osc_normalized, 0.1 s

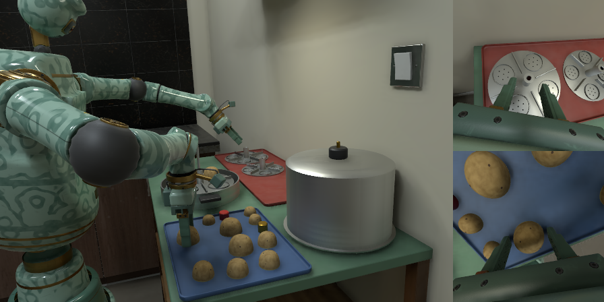R 370 -252 22, 1 0 -100, -26 -97 0, 66. L 704 383 85, 60 -22 -77, -35 -94 0, 44. Base. Camera 279 -996 399, 25 94 -24, 96 -27 -6

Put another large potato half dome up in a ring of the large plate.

[0.000, 0.000, 0.003, 0.000, 0.000, 0.000, 0.54, 0.000, 0.000, 0.000, 0.000, 0.000, 0.000, 0.20, 0.000, 0.000, 0.000]
